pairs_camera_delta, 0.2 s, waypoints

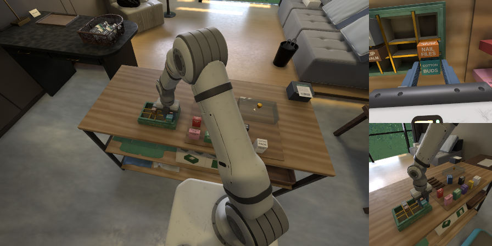R -82 -35 872, 0 57 82, 98 16 -11, 44. Base. Camera 769, 0 -57 -82

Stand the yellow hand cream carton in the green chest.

position x=+0 y=-7 z=-10 grip=+7 | base forward=+0 left=+0 turn_left=+0.0
